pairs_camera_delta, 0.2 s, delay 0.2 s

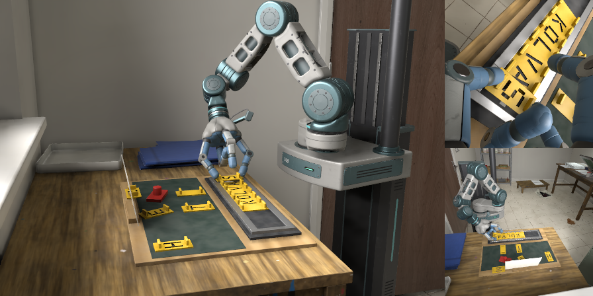R 15 65 1339, 15 90 -41, -97 5 -23, 53, tips 0 -39 157, 62 0 158, 0 34 158, 24 0 98. Camera 425, 1 -97 -24

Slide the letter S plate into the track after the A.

position x=+1 y=+1 z=-4 rotation rx=-0.1 ry=+0.1 rz=+0.1 grip=-15 thumb thumb_x=+0 thumb_y=+12 thumb_z=-3 index index_x=+0 index_y=+0 index_z=+0 middle middle_x=+0 middle_y=-17 middle_z=-7 ring ring_x=+0 ring_y=+0 ring_z=+0
